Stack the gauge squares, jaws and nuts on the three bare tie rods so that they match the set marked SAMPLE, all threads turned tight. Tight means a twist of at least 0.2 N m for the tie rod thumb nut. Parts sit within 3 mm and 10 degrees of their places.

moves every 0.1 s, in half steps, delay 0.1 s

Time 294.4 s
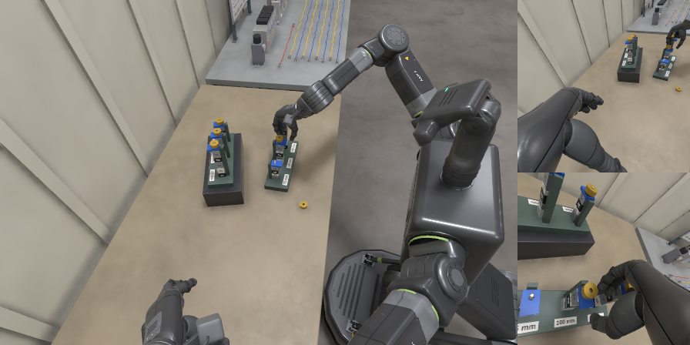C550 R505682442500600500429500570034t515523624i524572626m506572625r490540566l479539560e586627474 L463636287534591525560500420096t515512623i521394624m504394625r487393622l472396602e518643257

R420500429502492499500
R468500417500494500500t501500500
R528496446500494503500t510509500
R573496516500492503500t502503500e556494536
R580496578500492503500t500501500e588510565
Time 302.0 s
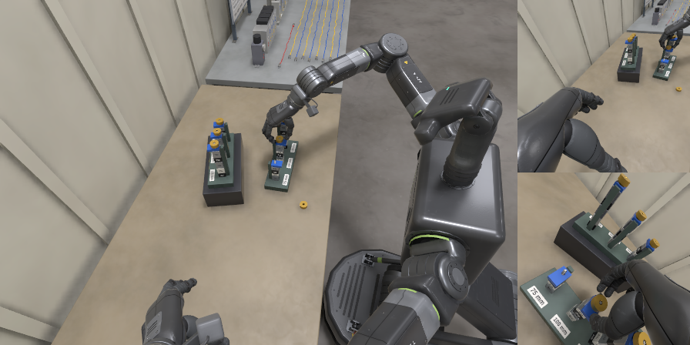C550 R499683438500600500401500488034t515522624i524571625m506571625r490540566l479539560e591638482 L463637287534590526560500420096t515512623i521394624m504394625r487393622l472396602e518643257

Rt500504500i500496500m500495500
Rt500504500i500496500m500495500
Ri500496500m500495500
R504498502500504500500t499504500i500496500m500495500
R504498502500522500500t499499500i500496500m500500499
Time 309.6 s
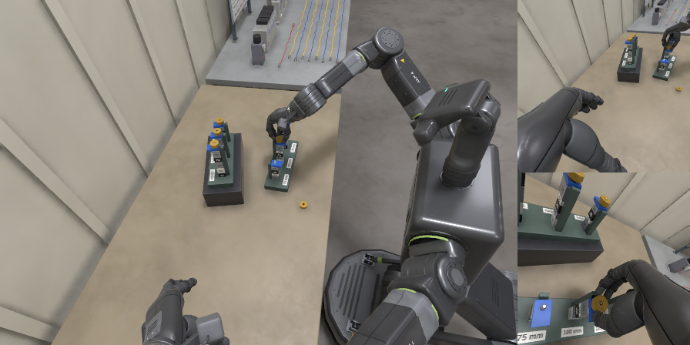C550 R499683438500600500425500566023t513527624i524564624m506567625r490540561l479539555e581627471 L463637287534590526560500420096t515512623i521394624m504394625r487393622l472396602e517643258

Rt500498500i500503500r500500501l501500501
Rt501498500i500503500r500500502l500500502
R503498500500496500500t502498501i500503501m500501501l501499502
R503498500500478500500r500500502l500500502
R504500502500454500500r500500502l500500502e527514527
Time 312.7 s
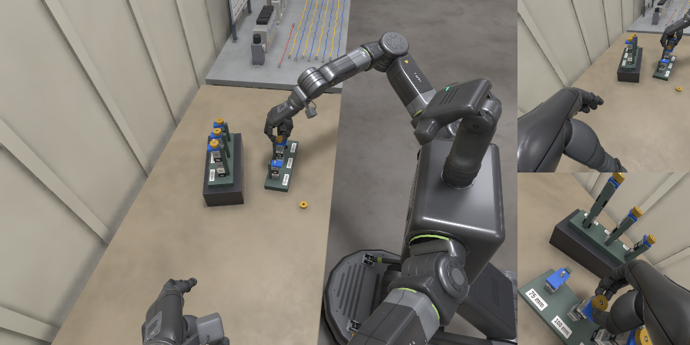C550 R500683438500600500400500500018t515530624i524563625m506563625r491541558l479541553e591637482 L463637287534590526560500420096t515512623i521394624m504394625r487393622l472396602e518643257

R501498502500554500500r499501498l500501499
R501498502500556500500t505518495m500489496
R501498502500556500500t508520493i498492497m500488495r499501499l500501499
R501498502502556499500t510523492i498491496m500487494r500502499
R501498502502556499500i498491497m499486494e465470458
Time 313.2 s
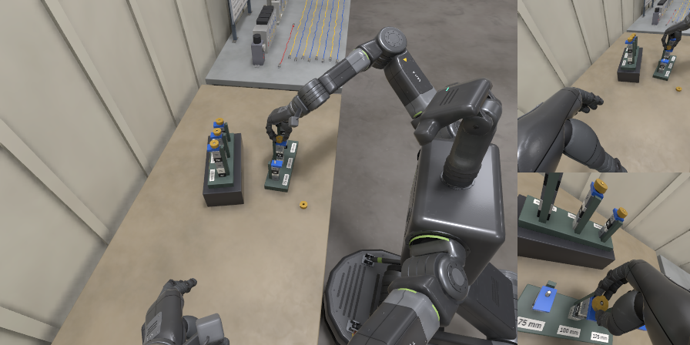C550 R499683437500600500413500549017t509531624i524561625m507564626r490542556l478542551e585629475 L463637287534590526560500420096t515512623i521394624m504394625r487393622l472396602e518643258

R501498502500556500500t512523492
R502496503500554500500t513523492
R504496502500534500500t515524492
R502498499
R500498497500502500500t516523491i497489496m500489495
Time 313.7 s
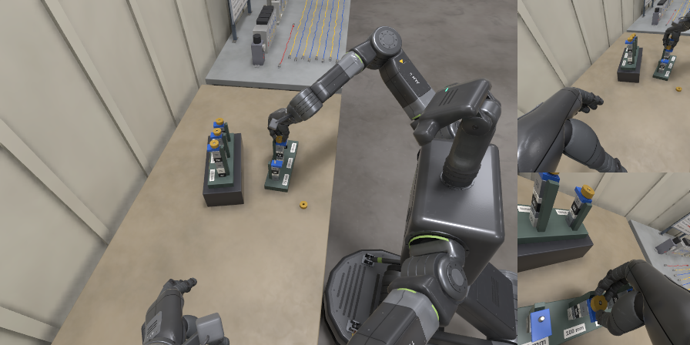C550 R500683438500600500440500580016t509531624i525562625m506562625r490543556l478542551e578624466 L463637287534590526560500420096t515512623i521394624m504394625r487393622l472396602e517643258

hold
Rt512518495i497492497m500492497
Rt504506499i499497499m499497499
Rt500499500i501500500m499500500
R500498497t500499500i501501500m500501500
Rt501498500i500502500m500502500
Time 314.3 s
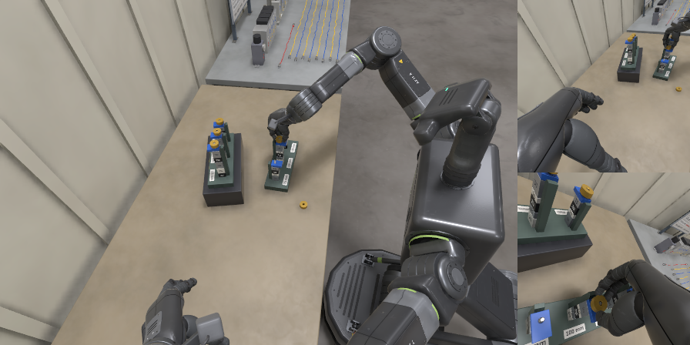C550 R499683438500600501440500580018t507529624i525563625m506563625r490543556l478542551e577624466 L463637287534590526560500420096t515512623i521394624m504394625r487393622l472396602e517643258

Rt502498500i500503500m500502500
Rt503495500i500506500m500505499r500499501l500499501
Rt504490500i500511500m500512499r500499502l500500503
Rt504490500i499511500m500513499r500498506l500499504
Rt504493500m500508500r500499504l501498506
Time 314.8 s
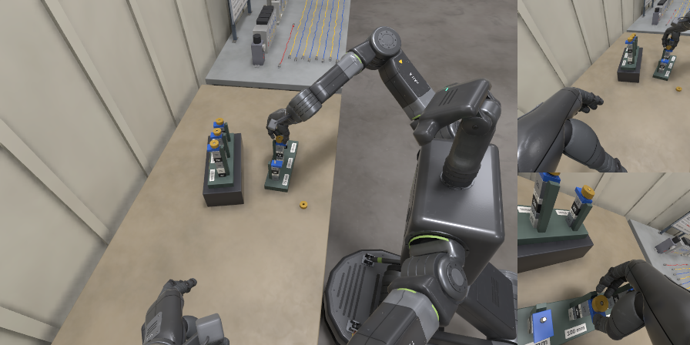C550 R499683437500600500440500580035t511522624i525572625m506572625r490542557l478542553e577624466 L463637287534590526560500420096t515512623i521394624m504394625r487393622l472396602e517643258

Rr500498506
Rt502499501r500499505l500499502
R503496500l500500502
R503484500500498500500
R503470498500496500500r500500501
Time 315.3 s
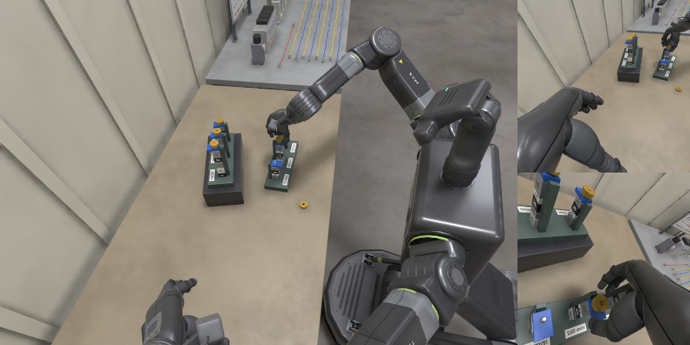C550 R499683437500600500440500580045t515517625i524577625m506577625r490540565l478540558e577624466 L463637287534590526560500420096t515512623i521394624m504394625r487393622l472396602e517643258

R512460479500494500500
R521460458500492500500l501499501
R529484437500490500500
R533514425498490501500
R535534421500490500500e479490471
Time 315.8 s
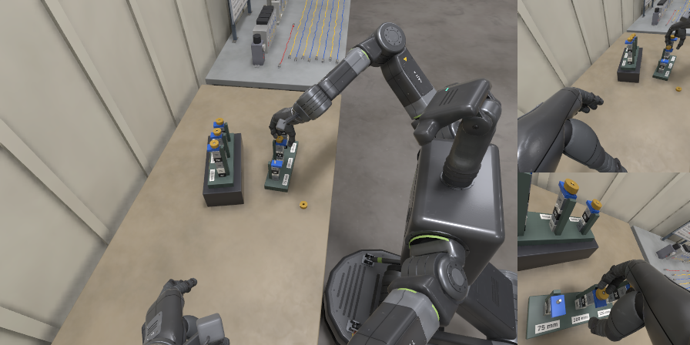C550 R504677427500600500434500575045t515517625i524577625m506577625r490540566l479539560e578620463 L463637287534590526560500420096t515512623i521394624m504394625r487393622l472396602e517643258

R534542424500490500500e474492467
R533544425500492500500e468498466
R534548427499490498500e464502464
R533552430499490498500
R532554431498490501500
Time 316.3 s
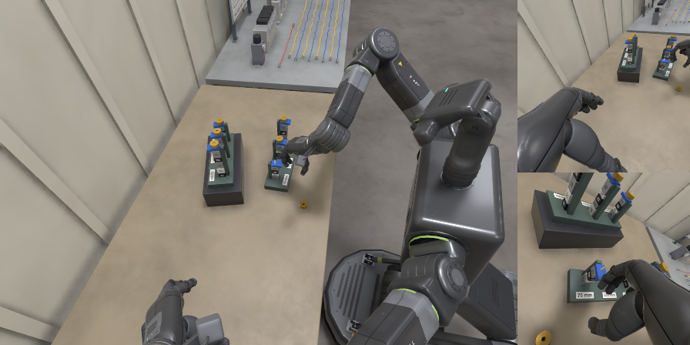C550 R512689405500600501428500569045t515517625i524577625m506577625r490540566l479539560e571619455 L463637287534590526560500420096t515512623i521394624m504394625r487393622l472396602e517643258

R529558435498490501500
R525558443500490500500
R519552462500492500500
R512540482499494498500
R505522494
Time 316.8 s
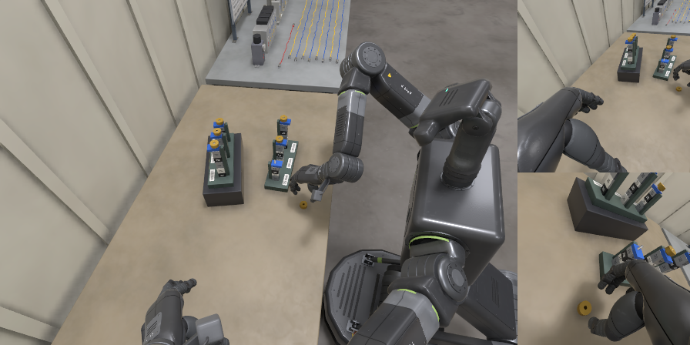C550 R518704391500600501422500563045t515517625i524577625m506577625r490540566l479539560e560623444 L463637286534590526560500420096t515512623i521394624m504394625r487393622l472396602e517643258

R503506498498498501500
hold
hold
hold
hold
hold
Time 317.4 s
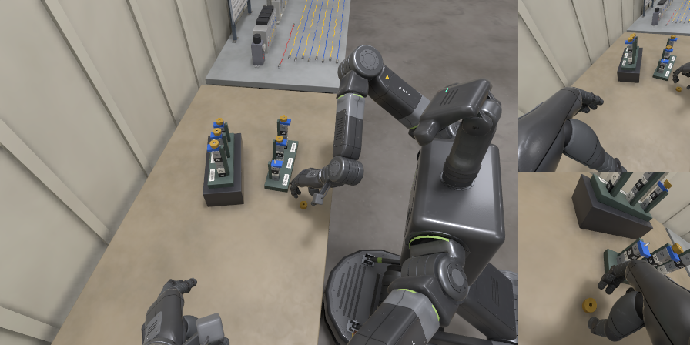C550 R518706390500600500422500562045t515517625i524577625m506577625r490540566l479539560e558624443 L463637287534590526560500420096t515512623i521394624m504394625r487393622l472396602e517643258

R501496502
hold
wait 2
R501518504t500506500i500496501m500496501
R499538506
R500548503i500495500m500496500
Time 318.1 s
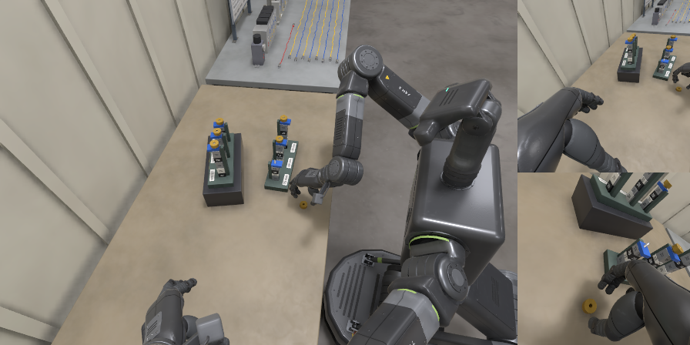C550 R518708390500600500422500562044t515518625i524576625m506576625r490540566l479539560e558625443 L463637287534590526560500420096t515512623i521394624m504394625r487393622l472396602e517643258

R501542502t500505500i500493500m500495500e482518486
R503524500t500505500i500493500m500495500
R503506500t500505500i500494500m500495500
Rt500505500i500493500m500495500
Rt500505500i500493500m500495500
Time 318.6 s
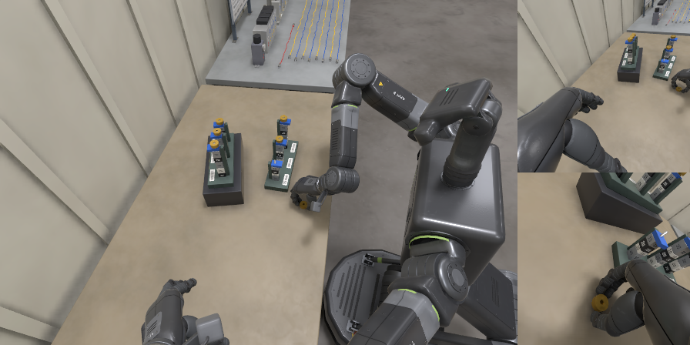C550 R517716390500600500421500562026t515526625i524567626m506569625r490540566l479539560e554629442 L463637287534590526560500420096t515512623i521394624m504394625r487393622l472396602e518643257

Rt500505500i500493500m500495500
Rt500500499i500499499m500495500
Rt500500499m500494500
R504496502t501507498i499494498m500498499
R502484503500496500500t501514497i499491498m500498498r500500498l500500498
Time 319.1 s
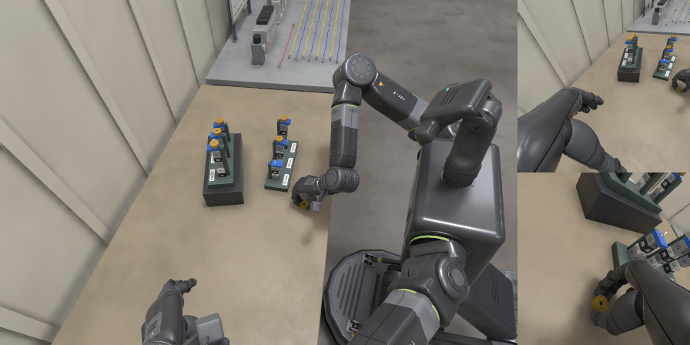C550 R517716391500600500422500562021t515527625i524563626m506562626r490540566l479539560e555629442 L463637287534590526560500420096t515512623i521394624m504394625r487393622l472396602e518643258

R497466507500490500500t501516497m500498498r500500497
R488444518500482500500t501514497m500496498l501500497
R478428531500476500500i498492498r500500497l501501497
R470426541500474500500t503512497i498491498m500495498r500500497
R467430546500474500500r500500497l500500498
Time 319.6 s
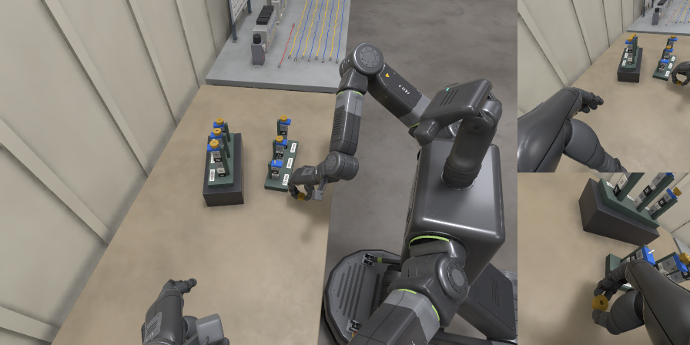C550 R514706394500600500414500552018t514530625i525562626m506563625r490540563l479539557e562624449 L463637287534590526560500420096t515512623i521394624m504394625r487393622l472396602e518643258

R462432550498474501500r500500497l500500498
R460436551498474501500
R460440553501474502500r500501497l500501498
R459444556501474502500t503514497i498490497m500495498l500501498
R459454556500474500500t503514496m500494498
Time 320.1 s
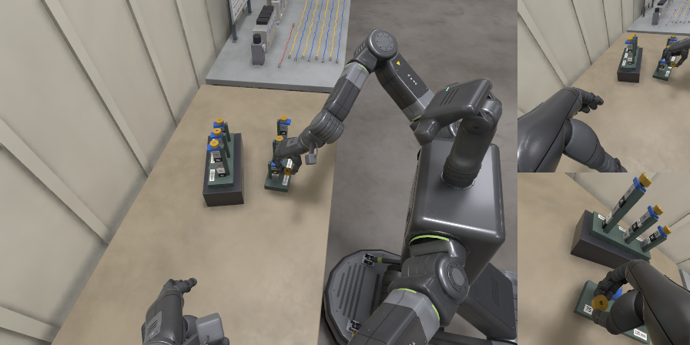C550 R503688408500600500404500529018t514529625i525561627m506563625r491540559l479540553e574624464 L463637287534590526560500420096t515512623i521394624m504394625r487393622l472396602e518643258

R461466552500474500500t503516495i497489496r499501499l500501499e517516524
R476492535501476502500t503517495r499501499l500501499
R490514517501480502500
Rr500501499
R503502500r500502499
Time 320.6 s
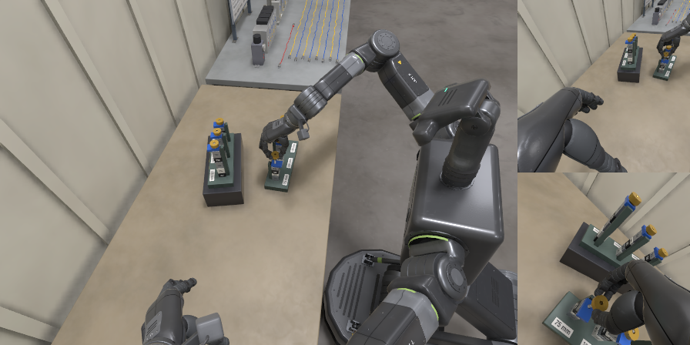C550 R495683419500600500400500507018t515529625i524561626m506563625r490542557l478541551e578629471 L463637287534590526560500420096t515512623i521394624m504394625r487393622l472396602e517643258

hold
hold
hold
hold
R500506500
R500514500
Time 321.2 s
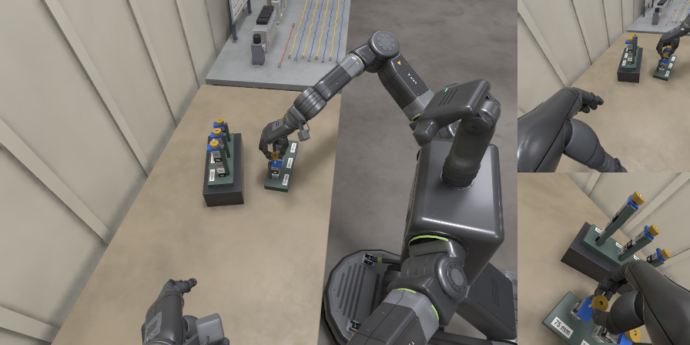C550 R495684419500600500400500506018t515529625i524561626m506563625r490543556l478541551e578629471 L463637287534590526560500420096t515512623i521394624m504394625r487393622l472396602e517643258

R502518499
R503516500
R504510502
hold
hold
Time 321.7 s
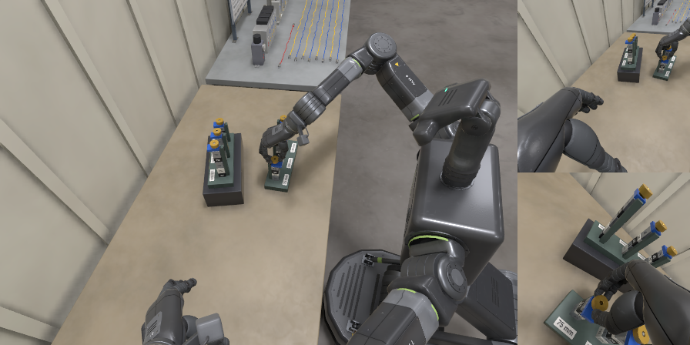C550 R495688418500600500400500506018t515530625i524561626m506563625r490543556l478541551e577631471 L463637287534590526560500420096t515512623i521394624m504394625r487393622l472396602e517643258

R501502502
R501506502500502500500
R501504502500522500500
R501502502500546500500
R501502502500562500500
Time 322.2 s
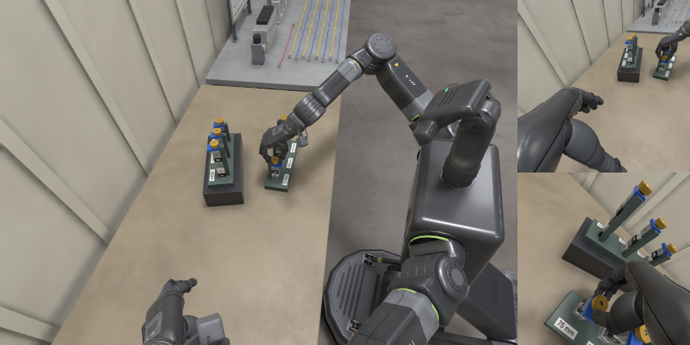C550 R495689418500600500401500513018t515529625i524561626m506563625r490543556l478541551e576631470 L463637287534590526560500420096t515512623i521394624m504394625r487393622l472396602e517643258

R501502502500570500500e467468447
R501502502500566500500t505517495i498489496
R502500503500556500500
R502500503500534500500
R503500500502512499500
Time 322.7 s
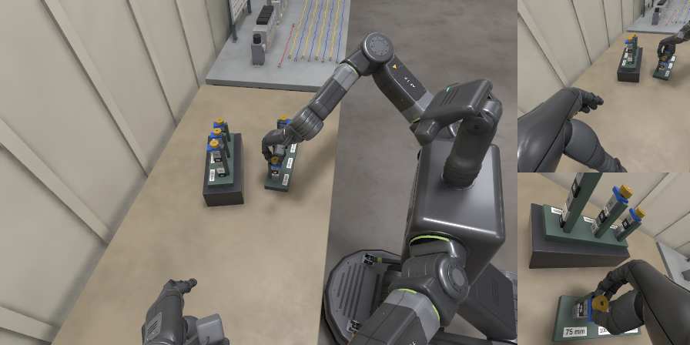C550 R494689418500600500424500565017t514529625i524560626m506562625r490543556l478541551e569624458 L463637287534590526560500420096t515512623i521394624m504394625r487393622l472396602e517643258

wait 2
Rt504513497i498492498m500496499
Rt501504499i499497499m500499499
Rt500499500i500501500m500501500
Rt500499500i500501500m500501500
Rt500498500i500502500m500502500
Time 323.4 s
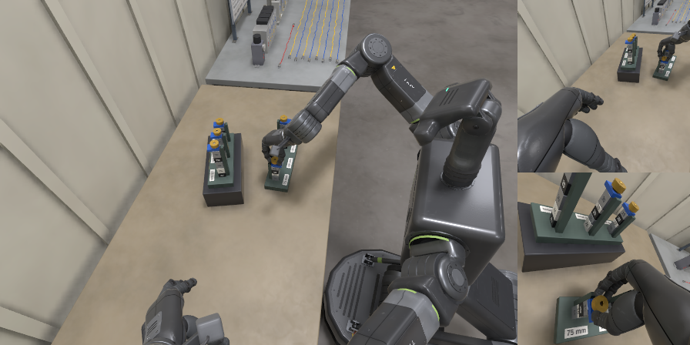C550 R494689418500600500427500569020t514527625i524561626m506563625r490543556l478541551e568624457 L463637287534590526560500420096t515512623i521394624m504394625r487393622l472396602e517643258

R503500500t500498500i500502500m500503500
Rt501495500i500507500m500506500r500499501l500499501
Rt501495499i500509499m500507500r500500503l500499504
Rt501497499m500505500r500499505l500499503
Ri499503500r500497505l501499506
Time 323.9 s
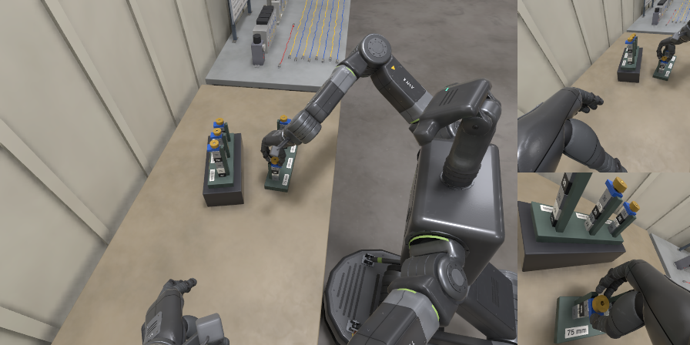C550 R494690418500600500427500568033t515522625i524569625m506570625r490543558l478540553e568624457 L463637287534590526560500420096t515512623i521394624m504394625r487393622l472396602e518643258

R502498496r500498505
R496496471r500499504l501499504
R496492454r500501503l500500502
R531494502500498500500r500500502
R563496563498494501500r500500502l500500501e562494566
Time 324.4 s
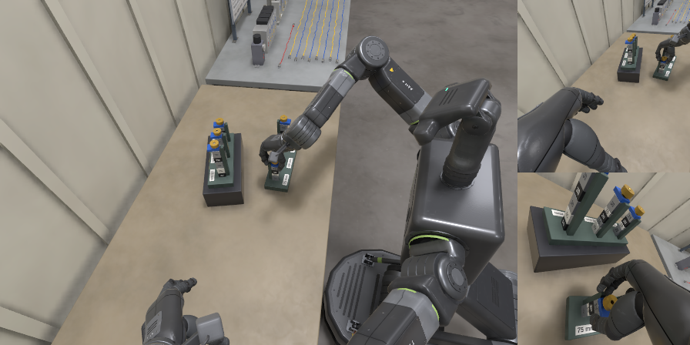C550 R494689412500600501427500568036t515522624i524571626m507575626r490541565l479539559e565623453 L463637287534590526560500420096t515512623i521394624m504394625r487393622l472396602e518643258

R536498585498494501500m499493499
R483498559499494498500t500501500
R437500488500492497500
R426500425500492500500
R474500415501492502500
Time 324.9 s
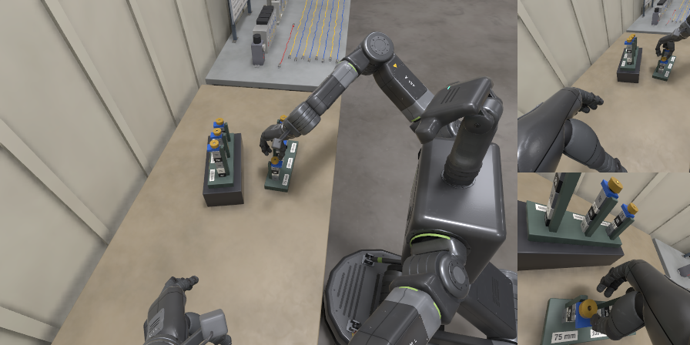C550 R492689422501600500422501563038t507518624i524571626m506571626r490541566l479539560e570625461 L463636287534591525560500420096t515512623i521394624m504394625r487393622l472396602e518643258

R529496447501494502500t510509501m500501500
R571496520500494503500t502502501e547482538
R575496584498492501500
R530500589499494498500t499500500m499495499
R473500551499494498500
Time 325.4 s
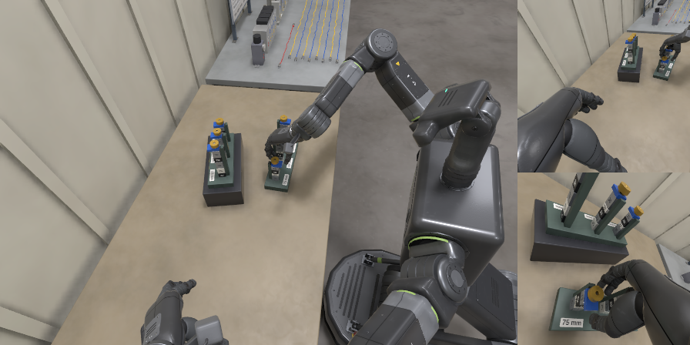C550 R500689422500600500418500557036t515522625i524574626m506573626r490541566l479539560e574623463 L463637287534590526560500420096t515512623i521394624m504394625r487393622l472396602e518643257

R435500478502492499500
R435500416502492499500
R486498414501492502500
R536496450500494503500t511509500
R568496530500494503500t503503500e550488543
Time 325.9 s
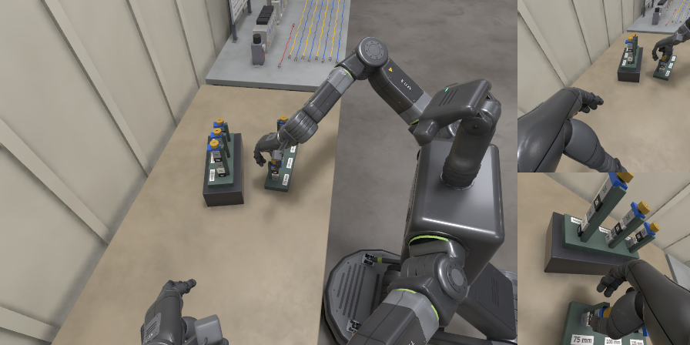C550 R491689412501600501414500551035t514521625i524571626m506571626r490541566l479539560e566626457 L462637286534590526560500420096t515512623i521394624m504394625r487393622l472396602e517643258

R565496591498492501500t501501500e576502576
R519500592499494498500e548516557
R468500548499494498500t499500500m499497499e497520512
R439500470502492499500e450506462
R445500409500492500500
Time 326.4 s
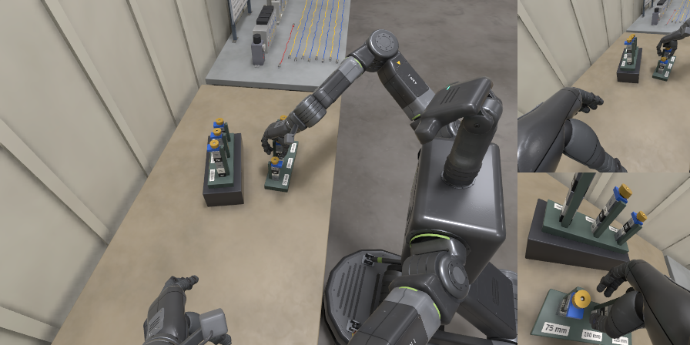C550 R494689426500600499411501545033t515523625i524571626m506571625r490541566l479539560e576627468 L463636287534591525560500420096t515512623i521394624m504394625r487393622l472396602e518643258

R496498412501494502500
R542496455500494503500t511510500
R564496538498492501500t503503499
R554496596498492501500
R509500592500494500500t499499500e545516549
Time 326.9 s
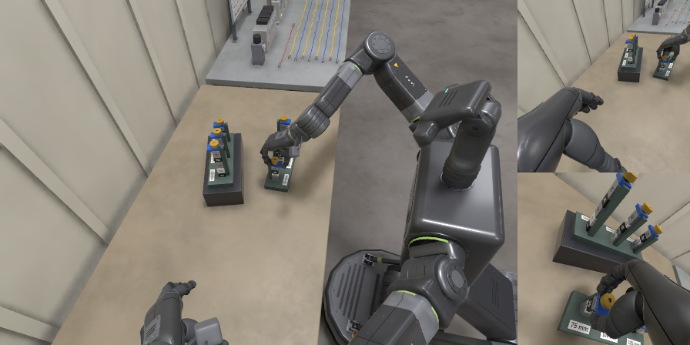C550 R497689417500600500407500538037t516523624i524573626m507577627r490541566l479539560e573626464 L463637286534590526560500420096t515512623i521394624m504394625r487393622l472396602e518643257

R464502546500494497500
R443498462502494499500
R456498404500494500500
R504496413501492502500
R548496461500492503500t509509500
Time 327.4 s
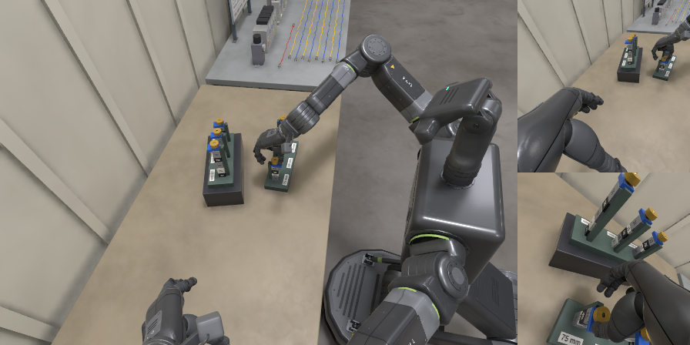C550 R490689414501600500405501532038t511518625i524571626m506571625r490541566l479539560e570628464 L463637287534590526560500420096t515512623i521394624m504394625r487393622l472396602e517643258

R563498543498494501500t502503500e557496548
R543498602498494501500
R497500593500494500500
R457502540499494498500
R447498457502492499500
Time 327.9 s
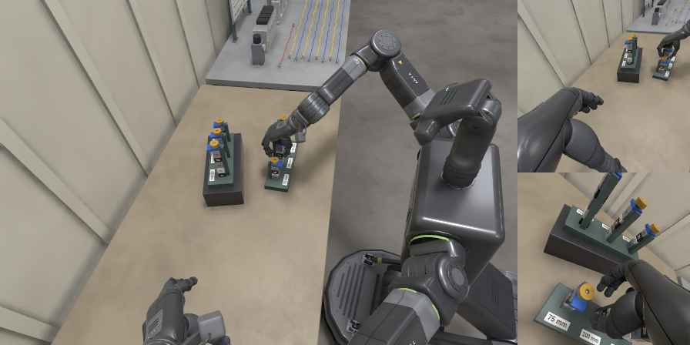C550 R496689426499600499403500525034t515523625i524572626m506571625r490541566l479539560e580630472 L463636288534591525560500420096t515512623i521394624m504394625r487393622l472396602e518643257

R467498398502492499500
R517498414500494500500e473480463
R552496466500494503500t511509500
R556496551500494503500t503503500
R533496604498492501500t500501500
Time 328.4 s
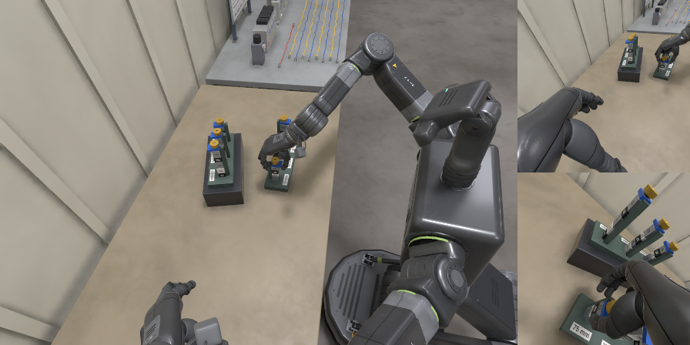C550 R497689412500600501402500518034t516522625i524571626m506571625r490541566l479539560e573628465 L463637286534590526560500420096t515512623i521394624m504394625r487393622l472396602e518643258

R489502591499494498500t499500500
R454502535499494498500
R452498451502492499500e446490455
R477498396503492500500
R523496415501494502500
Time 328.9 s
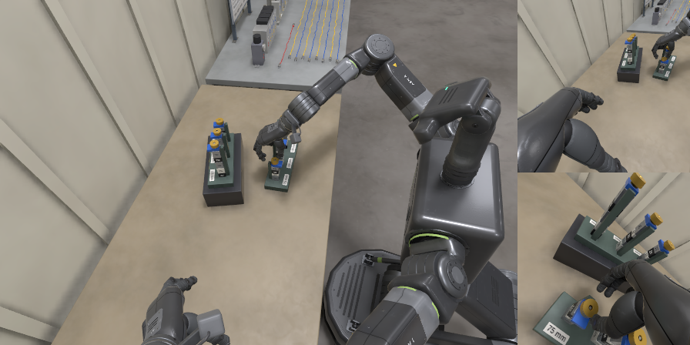C550 R491690420501600500401501511038t507518624i524571626m506571625r490541566l479539560e576632470 L463637287534591525560500420096t515512623i521394624m504394625r487393622l472396602e517643258

R555496470500494503500t509509500
R551498557498494501500t502503500
R521498608497492500500t500501500
R478502590499494498500
R450502530502494499500e475510489
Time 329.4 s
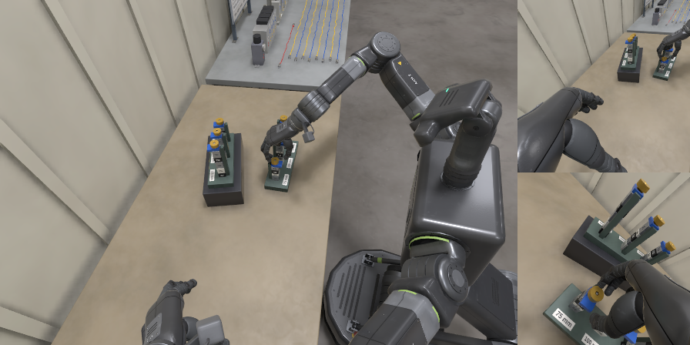C550 R497689424500600499400500504035t515523625i524574626m506572625r490541566l479539560e581632475 L463637287534590526560500420096t515512623i521394624m504394625r487393622l472396602e518643257

R458498444502492499500e444490456
R490498394500492500500e448478448
R535496421501494502500
R558496478500494503500t510509500
R543498560498494501500t503502500
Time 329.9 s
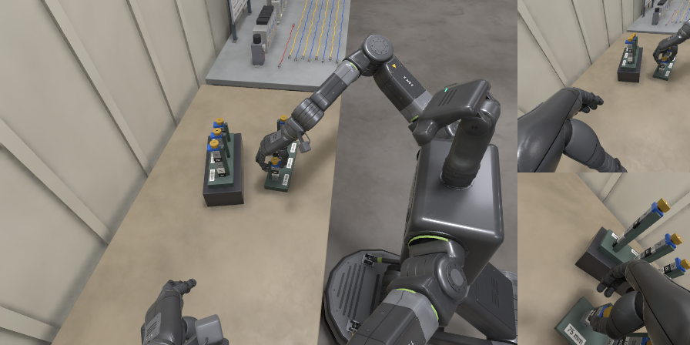C550 R495689411500600501400500497035t514521625i524571626m506571625r490541566l479539560e574631468 L463637286534590526560500420096t515512623i521394624m504394625r487393622l472396602e517643258

R508498607498492501500t501500500
R467502588500494497500t499500500
R447502526500494497500
R465498441500492500500e449488460
R503496394501492502500
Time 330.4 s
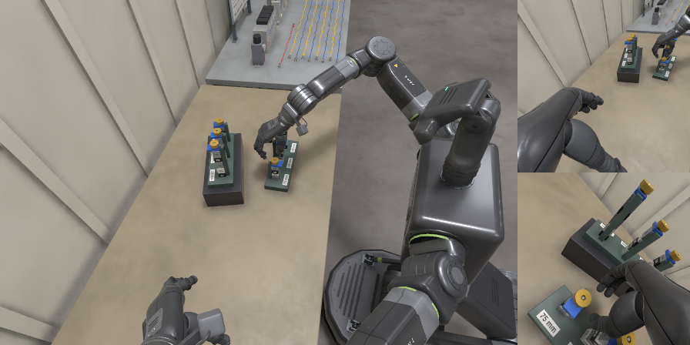C550 R491690424501600499401501490034t515523625i524571626m506571625r490541566l479539560e580636475 L463637288534591525560500420096t515512623i521394624m504394625r487393622l472396602e517643258

R544496424501494502500
R560496481500494503500t509509500
R537498565498494501500t502502500
R495498610497492500500
R459502583500494497500
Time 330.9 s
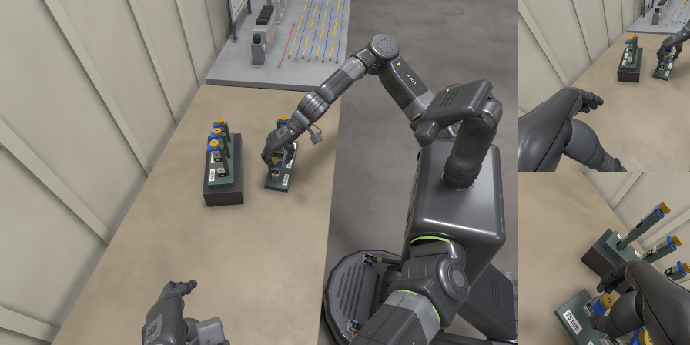C550 R498689418499600500402499482038t515523625i524573626m507578627r490541566l479539560e581634475 L463637286534590526560500420096t515512623i521394624m504394625r487393622l472396602e518643257

R445502520502494499500e463506480
R470498438500492500500e451482459
R514496396501494502500e465472461
R552494428501494502500
R565494488498492501500t511509500
